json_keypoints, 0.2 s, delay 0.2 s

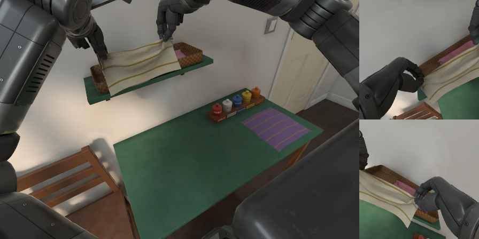R 545 -21 1283, 37 14 -92, 93 0 37, 0, tips 18 44 122, 24 56 125, 6 53 123, -10 43 56, -22 42 51. L 545 172 1278, 37 -9 -92, -93 1 -37, 0, tips 17 -44 122, 24 -55 125, 6 -54 125, -10 -43 56, -22 -42 51. Base. Camera 46 190 1416, 69 -30 -66, -48 -87 -10
{"right": {"points": [500.3, -37.4, 1392.9, 535.5, -20.6, 1279.0, 554.1, -20.7, 1286.4], "thumb": [17.6, 44.4, 121.9], "index": [24.0, 56.2, 124.8], "middle": [6.4, 52.9, 123.0], "ring": [-9.9, 43.0, 55.9], "little": [-21.8, 41.7, 51.1]}, "left": {"points": [500.1, 182.7, 1388.6, 535.6, 172.4, 1273.9, 554.1, 172.3, 1281.4], "thumb": [16.8, -43.9, 122.0], "index": [23.8, -55.4, 125.0], "middle": [6.4, -54.2, 124.9], "ring": [-10.0, -43.1, 55.8], "little": [-21.9, -41.9, 50.8]}, "base": [0.0, 0.0, 0.000]}

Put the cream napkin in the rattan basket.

{"right": {"points": [506.9, -37.2, 1388.0, 542.1, -20.4, 1274.1, 560.6, -20.5, 1281.5], "thumb": [18.4, 67.4, 110.0], "index": [20.9, 42.5, 118.9], "middle": [5.4, 43.6, 118.0], "ring": [-10.2, 42.6, 56.1], "little": [-21.4, 41.7, 51.1]}, "left": {"points": [507.7, 182.9, 1384.3, 543.1, 172.5, 1269.7, 561.7, 172.4, 1277.2], "thumb": [18.5, -67.6, 109.9], "index": [20.6, -41.3, 119.0], "middle": [5.6, -40.8, 117.8], "ring": [-10.1, -43.3, 55.6], "little": [-21.3, -41.2, 51.3]}}
